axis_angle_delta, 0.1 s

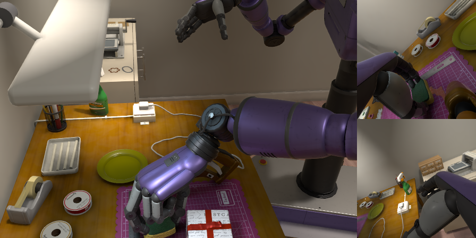R 657 -21 281, 2 84 -55, 100 -6 -6, 168, tips 26 -18 216, 37 182 218, 7 183 219, -22 184 213, -49 181 180. L 656 808 39, 0 23 -97, -87 -48 -11, 66, tips 26 -34 218, 42 -128 220, 11 -124 220, -17 -71 113, -37 -69 103. Camera 492 1449 841, 14 -81 -57, -98 -19 2

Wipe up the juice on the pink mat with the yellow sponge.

right position: 0.0 0.0 0.0; rotation: 0.30 -0.86 0.42 0.1
left position: -0.1 -2.4 -0.2; rotation: -0.01 0.02 -1.00 5.0; gripper: 5.0; thumb: 0.0 -0.5 0.0; index: 0.0 0.4 0.0; middle: 0.0 0.3 -0.1; ring: 0.0 0.0 -0.1; little: 0.1 0.0 0.0
